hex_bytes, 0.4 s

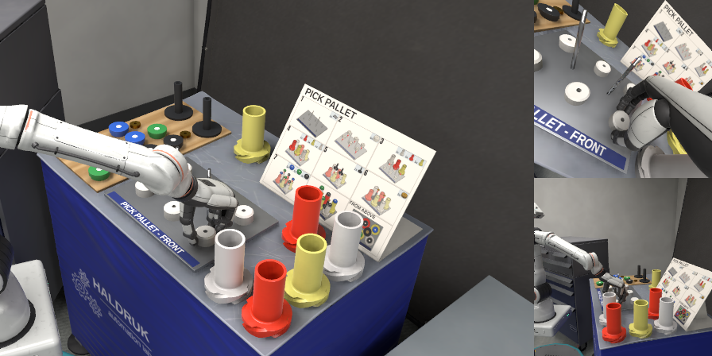R -87 1011 1159, 0 100 0, 70 0 72, 48, tips 20 30 177, 34 99 178, 9 100 178, -14 61 80, -31 59 72. Base. Camera 1053, 4 59 81, 100 -6 0

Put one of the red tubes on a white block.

7FD80875C8008008008DF8107CF80080486C80280285C8038047BE8618057D7846800800800
